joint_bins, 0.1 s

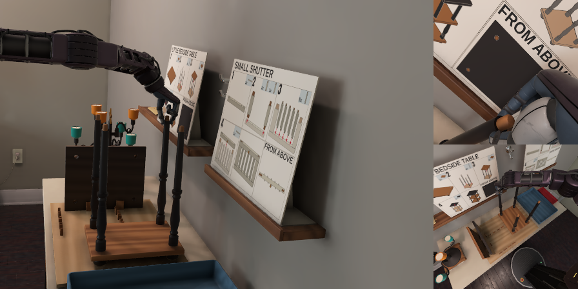R joints 91 8 -102 56 66 -57 56, 676 4 413, 0 -1 -100, 100 3 0, 6, tips 11 25 105, 13 51 105, 6 37 56, -8 34 50, -18 33 46. Torso joints 900. Base. Camera 271 -1473 707, 36 91 -23, 93 -35 9

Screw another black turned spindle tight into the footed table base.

126 115 128 110 125 112 148 0 128 128 128 128 128 128 128 128 128 128 128 128 128 128 128 128 128 128 128
